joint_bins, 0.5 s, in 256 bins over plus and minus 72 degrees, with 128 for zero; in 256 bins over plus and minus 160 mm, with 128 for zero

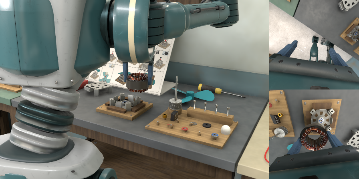R joints 95 41 -103 112 -91 80 78, 416 -150 110, 0 -1 -100, 13 99 -1, 81. L joints 107 58 -87 131 -72 97 -105, 320 200 245, 0 0 -100, 0 -100 0, 110. Torso joints 382. Base. Camera -644 -339 435, 93 18 -32, 19 -98 1

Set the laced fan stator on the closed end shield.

123 119 127 132 122 125 160 177 127 128 127 128 127 127 128 255 131 128 128 128
